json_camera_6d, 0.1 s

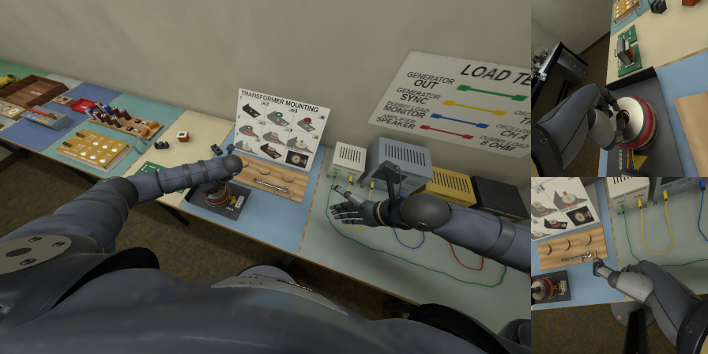R 196 109 531, -81 32 49, 49 -7 87, 30, tips 86 61 87, 21 106 124, 4 107 125, -13 107 121, -29 103 103. L -216 53 758, 0 54 84, 100 1 0, 8, tips 17 -31 107, 18 -63 108, 7 -43 74, -10 -40 66, -22 -39 60. Base. Head 10 57. Camera 734, 0 -54 -84
{"right": {"position": [0.196, 0.109, 0.531], "rotation": [-0.309, -0.945, 0.105, 0.493, -0.065, 0.867], "gripper": 0.030, "thumb": [0.086, 0.061, 0.087], "index": [0.021, 0.106, 0.124], "middle": [0.004, 0.107, 0.125], "ring": [-0.013, 0.107, 0.121], "little": [-0.029, 0.103, 0.103]}, "left": {"position": [-0.216, 0.053, 0.758], "rotation": [0.006, -0.844, 0.537, 1.000, 0.005, -0.002], "gripper": 0.008, "thumb": [0.017, -0.031, 0.107], "index": [0.018, -0.063, 0.108], "middle": [0.007, -0.043, 0.074], "ring": [-0.010, -0.040, 0.066], "little": [-0.022, -0.039, 0.060]}, "base": [0.000, 0.000, 0.000], "head": [0.169, 1.004]}

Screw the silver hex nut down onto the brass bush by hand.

{"right": {"position": [0.196, 0.109, 0.531], "rotation": [-0.309, -0.945, 0.104, 0.493, -0.066, 0.867], "gripper": 0.030, "thumb": [0.086, 0.061, 0.087], "index": [0.021, 0.106, 0.124], "middle": [0.004, 0.107, 0.125], "ring": [-0.013, 0.107, 0.121], "little": [-0.028, 0.104, 0.102]}, "left": {"position": [-0.215, 0.053, 0.757], "rotation": [0.007, -0.842, 0.539, 1.000, 0.005, -0.005], "gripper": 0.008, "thumb": [0.017, -0.031, 0.107], "index": [0.018, -0.063, 0.107], "middle": [0.007, -0.043, 0.075], "ring": [-0.010, -0.040, 0.066], "little": [-0.021, -0.039, 0.060]}, "base": [0.000, 0.000, 0.000], "head": [0.168, 1.002]}
